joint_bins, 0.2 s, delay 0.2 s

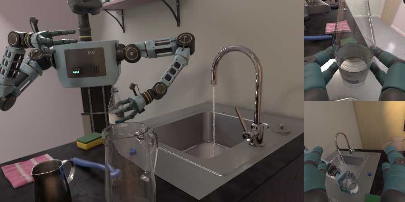R joints 42 30 -16 139 -106 62 -68, 396 -5 1322, 38 92 -7, 89 -39 -25, 112, tips 19 -66 131, 19 66 131, -19 66 131, -19 -66 131. L joints 0 100 -43 133 -153 -23 -59, 366 169 1009, 44 -84 -32, -89 -46 0, 54, tips 19 34 131, 19 -36 131, -19 -38 131, -19 36 131. Torso joints 757. Camera 1386 319 1306, -97 0 -24, 2 100 -6

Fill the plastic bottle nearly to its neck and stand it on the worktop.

128 128 128 128 128 128 128 255 128 128 128 128 128 128 128 128 128 128 128 128 123 140 137 134 144 125 122 87 128 128 128 128 128 128 128 128 128 128 128 128 128
